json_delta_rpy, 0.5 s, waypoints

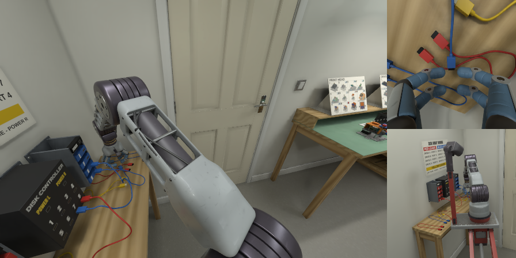R 994 88 848, 9 1 -100, -12 99 0, 20, tips 19 -18 131, 18 18 131, -18 18 131, -18 -18 130. Base. Camera 276 131 1414, 65 -56 -51, -65 -76 0

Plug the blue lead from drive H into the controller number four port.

{"arm": {"position": {"x": -41.2, "y": -6.3, "z": -15.5}, "rotation": {"roll": -2.7, "pitch": 18.8, "yaw": 0.0}, "thumb": {"thumb_x": -0.5, "thumb_y": 0.5, "thumb_z": -0.4}, "index": {"index_x": 0.0, "index_y": 0.5, "index_z": -0.1}, "middle": {"middle_x": 0.0, "middle_y": -0.5, "middle_z": 0.5}, "ring": {"ring_x": 0.0, "ring_y": -0.1, "ring_z": -0.1}}, "base": {"forward": -0.1, "left": -0.1, "turn_left": 0.0}}
